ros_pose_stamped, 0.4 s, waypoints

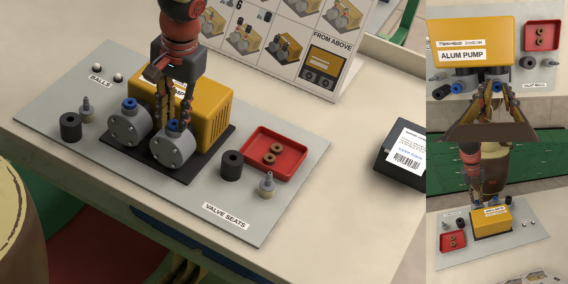R 488 -155 942, 0 0 -100, 5 -100 0, 24. Camera -322 -680 1880, 61 33 -72, 55 -83 9
pose: {position: {x: 0.4881, y: -0.1552, z: 0.9416}, orientation: {x: 1.000, y: 0.026, z: -0.001, w: 0.002}}
gripper: {position: 0.0237}

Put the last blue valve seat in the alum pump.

pose: {position: {x: 0.4876, y: -0.1552, z: 0.9403}, orientation: {x: 1.000, y: 0.028, z: -0.004, w: -0.001}}
gripper: {position: 0.0379}
